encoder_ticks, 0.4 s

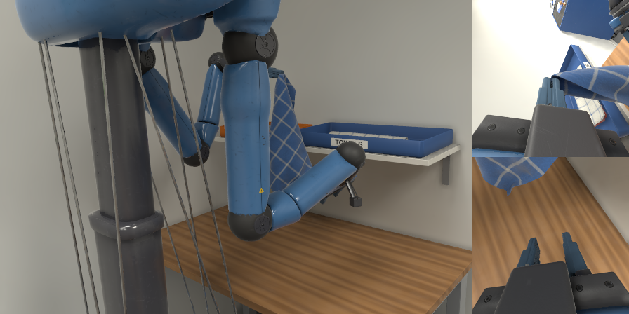R joints 14 -9 122 43 -89 -81, 461 -153 245, 46 58 -67, 89 -35 31, 39. L joints 7 29 129 77 -98 -112, 498 48 602, 27 -94 -21, -6 20 -98, 2. Torso joints 764. Camera -565 -805 623, 69 69 -20, 70 -71 -5
2203,1944,3439,2532,1039,1126,39,2124,2376,3518,2924,937,777,2,764

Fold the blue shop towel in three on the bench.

2257,1958,3339,2698,1009,1103,39,2116,2411,3459,2974,918,744,0,764
